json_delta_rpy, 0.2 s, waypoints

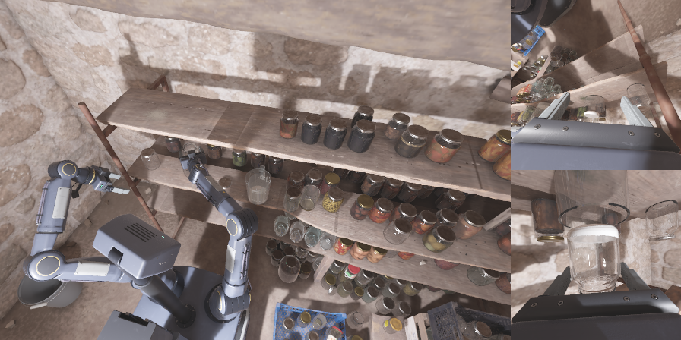R 592 179 158, 78 57 -26, -59 81 0, 88. L 318 376 173, 47 -33 -82, 57 82 0, 95. Camera -158 -343 995, 64 16 -75, 25 -97 0

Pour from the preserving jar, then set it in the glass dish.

{"right": {"position": {"x": 4.8, "y": 10.4, "z": -3.0}, "rotation": {"roll": 0.4, "pitch": -0.1, "yaw": -0.3}, "grip": 0.70}, "left": {"position": {"x": -0.4, "y": -0.2, "z": 0.1}}}
